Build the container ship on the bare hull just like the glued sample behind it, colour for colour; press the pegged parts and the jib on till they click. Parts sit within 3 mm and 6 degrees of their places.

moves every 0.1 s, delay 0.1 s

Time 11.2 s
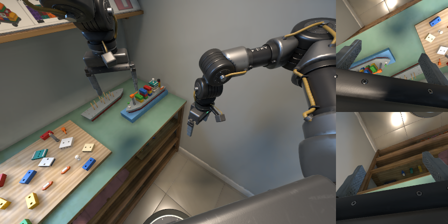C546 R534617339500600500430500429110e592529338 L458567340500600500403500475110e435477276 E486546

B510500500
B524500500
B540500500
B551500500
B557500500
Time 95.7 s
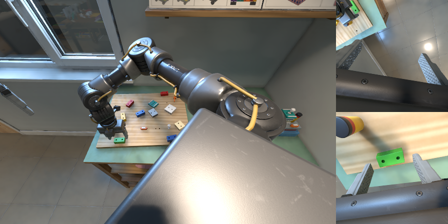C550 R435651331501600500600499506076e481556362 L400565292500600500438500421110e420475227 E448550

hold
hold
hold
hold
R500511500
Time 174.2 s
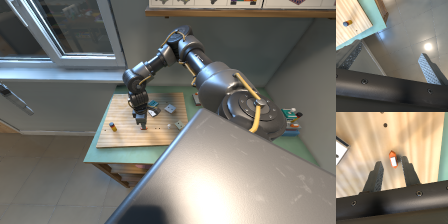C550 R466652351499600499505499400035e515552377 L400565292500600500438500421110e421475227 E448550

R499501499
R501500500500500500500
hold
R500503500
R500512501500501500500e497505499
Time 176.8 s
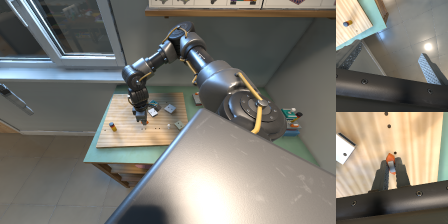C550 R470647354500600500504500400014e516549378 L400565292500600500438500421110e421475227 E448550

R564500536500498500500e571497505
R569502539e580500501
R570502539500498499500
R568501539500498500500
R568502538501497500500
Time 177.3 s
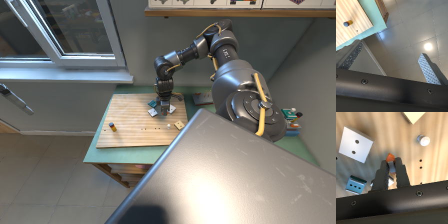C551 R499647371500600499507499400014e548548379 L400565292500600500438500421110e420475227 E448550

R568502538501497500500
R568502539
R568501539500498499500
R568501539500498499500
R566501537
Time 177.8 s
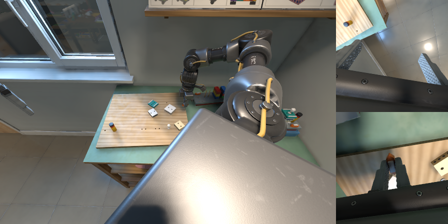C551 R528648387499600499510499401014e580552369 L400565292500600500438500421110e420475227 E448550

R563502536501498499500
R551502529
R537501522
R520500513
R508499506
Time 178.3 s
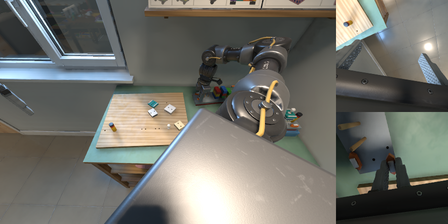C551 R556648402500600500513500401014e592554362 L400565292500600500438500421110e420475227 E448550

hold
R500500499500500500500
R500500499
R501503499
R501508500
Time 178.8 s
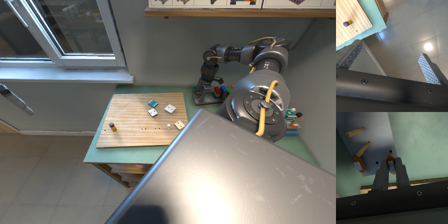C551 R557648403500600500513500401014e593554361 L400565292500600500438500421110e420475227 E448550

R501513499500499500500
R501514499
R500512500
R500510500
R500509500
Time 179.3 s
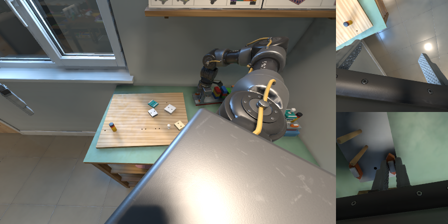C551 R557654403500600500514500401014e591555362 L400565292500600500438500421110e420475227 E448550

R500509500
R500508500
R500508500
R500507500
R500504500
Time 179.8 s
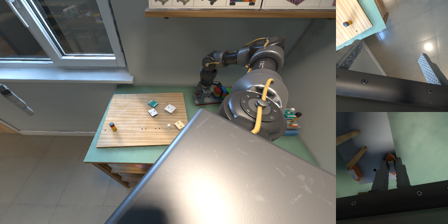C550 R557656404500600501514501401014e590555364 L400565292500600500438500421110e420475228 E448550

R500501500
hold
hold
hold
R500501500
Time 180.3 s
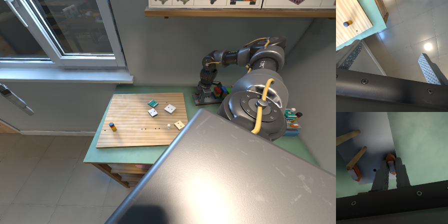C550 R557656403500600500514500401014e591555363 L400565292500600500438500421110e420475227 E448550

R500501500500500500530
hold
hold
hold
hold
hold
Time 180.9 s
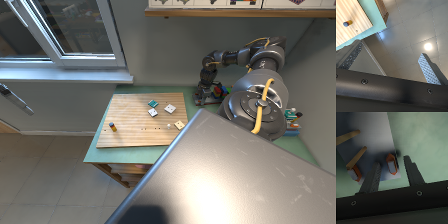C551 R557656403500600500514500401044e591555363 L400565292500600500438500421110e420475227 E448550

R500499500
R500491500
R500479500
R499462499
R497451498
R488455495500500501500
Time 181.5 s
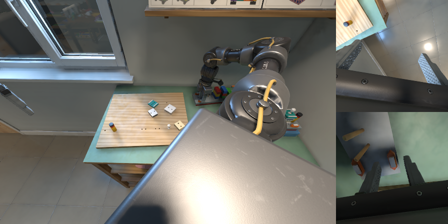C551 R557649403500600500514500401044e593554361 L400565292500600500438500421110e420475227 E448550

R476468490500500502500
R457484483499500504500
R440494477499500507500
R428500472499500507500
R425502469498500507500
